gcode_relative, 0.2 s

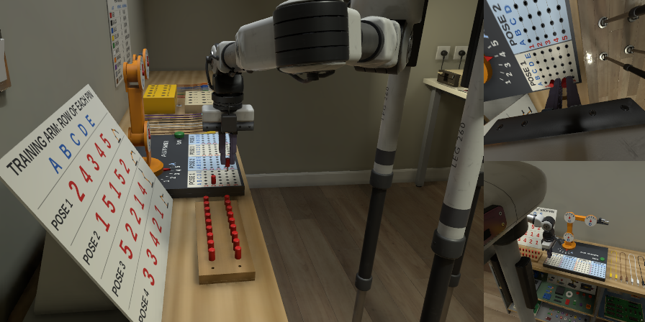R 542 -64 81, 0 0 -100, -100 0 0, 10. Camera 610 815 430, -11 -92 -37, -99 11 1

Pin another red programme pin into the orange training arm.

G91 G1 X-0.3 Y-2.6 Z-13.3 A-0.1 B0.1 C0.0 S0.0
